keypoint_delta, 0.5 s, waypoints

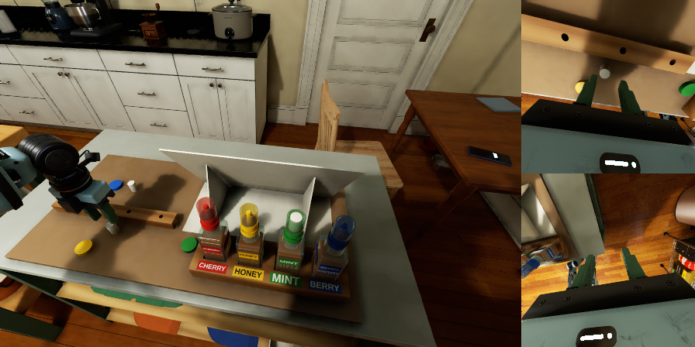R 438 252 202, 0 100 0, 99 0 -16, 49. L -406 483 324, 1 100 -2, 98 -1 -18, 40. Base. Head -1 45. Camera 573, 0 71 71, 100 0 0

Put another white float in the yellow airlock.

R500500500 L495506504501501500500501500
